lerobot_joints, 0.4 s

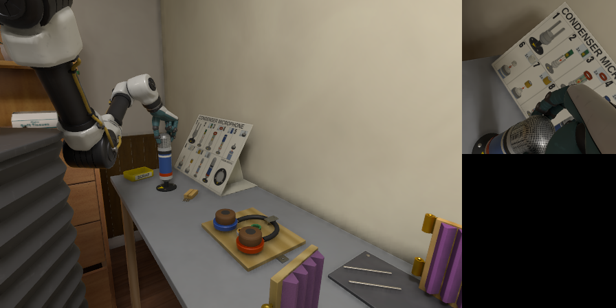R joints 28 -3 92 -22 -88 27, 555 -265 201, -1 0 -100, 85 -53 0, 41, tips 15 18 124, 24 74 125, 6 74 125, -10 43 56, -22 42 50. Torso joints 442. Base. Camera -410 -451 402, 96 -7 -26, -7 -100 2
{"j1.pos": 27.9, "j2.pos": -3.4, "j3.pos": 92.1, "j4.pos": -22.2, "j5.pos": -87.6, "j6.pos": 27.0, "grip.pos": 43, "thumb_x.pos": 14.6, "thumb_y.pos": 18.1, "thumb_z.pos": 124.2, "index_x.pos": 24.2, "index_y.pos": 74.1, "index_z.pos": 125.4, "middle_x.pos": 6.1, "middle_y.pos": 73.8, "middle_z.pos": 124.9, "ring_x.pos": -10.4, "ring_y.pos": 42.6, "ring_z.pos": 55.9, "little_x.pos": -21.9, "little_y.pos": 42.2, "little_z.pos": 50.5, "t1.pos": 441.5, "forward.pos": 0.0, "left.pos": 0.0, "turn_left.pos": 0.0}

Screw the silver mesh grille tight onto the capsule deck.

{"j1.pos": 29.8, "j2.pos": -6.3, "j3.pos": 87.0, "j4.pos": -32.4, "j5.pos": -89.5, "j6.pos": 40.1, "grip.pos": 26, "thumb_x.pos": 20.7, "thumb_y.pos": 64.0, "thumb_z.pos": 106.2, "index_x.pos": 20.9, "index_y.pos": 50.1, "index_z.pos": 118.4, "middle_x.pos": 5.2, "middle_y.pos": 51.7, "middle_z.pos": 116.9, "ring_x.pos": -10.6, "ring_y.pos": 43.0, "ring_z.pos": 55.8, "little_x.pos": -21.4, "little_y.pos": 41.8, "little_z.pos": 51.0, "t1.pos": 441.5, "forward.pos": 0.1, "left.pos": 0.1, "turn_left.pos": 0.0}
